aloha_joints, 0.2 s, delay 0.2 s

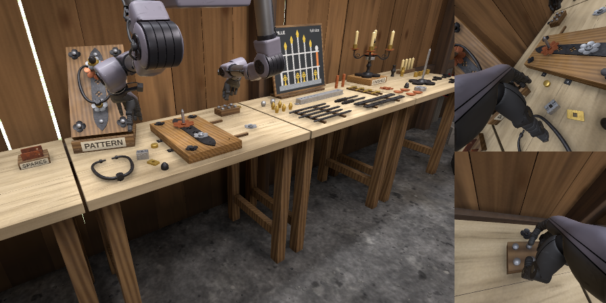R joints -9 9 93 0 -46 39, 440 -332 904, 11 23 -97, 87 -49 -2, 13, tips 15 27 108, 23 66 110, 5 44 74, -11 40 66, -27 38 59. L joints -55 1 137 22 -51 -37, 160 220 974, 0 0 -100, -88 48 0, 96, tips 15 12 123, 26 -105 124, 5 -106 125, -16 -106 122, -40 -102 103. Torso joints 663. Base. Camera -866 449 1323, 77 -47 -43, -53 -85 -3
[-0.959, 0.012, 2.393, 0.382, -0.882, -0.649, 1.00, 0.015, 0.012, 0.123, 0.026, -0.105, 0.124, 0.005, -0.106, 0.125, -0.016, -0.106, 0.122, -0.040, -0.102, 0.103, -0.159, 0.152, 1.619, -0.005, -0.805, 0.673, 0.13, 0.015, 0.027, 0.108, 0.023, 0.066, 0.110, 0.005, 0.044, 0.074, -0.011, 0.040, 0.066, -0.027, 0.038, 0.059, 0.663, 0.000, 0.000, 0.000]

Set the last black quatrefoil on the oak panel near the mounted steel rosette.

[-0.959, 0.014, 2.393, 0.383, -0.882, -0.648, 1.00, 0.015, 0.012, 0.123, 0.026, -0.105, 0.124, 0.005, -0.106, 0.125, -0.016, -0.106, 0.122, -0.040, -0.102, 0.103, 0.123, 0.122, 1.227, -0.222, -0.742, 0.965, 0.13, 0.015, 0.027, 0.108, 0.023, 0.066, 0.110, 0.005, 0.044, 0.074, -0.011, 0.040, 0.066, -0.027, 0.037, 0.059, 0.663, 0.000, 0.000, 0.000]
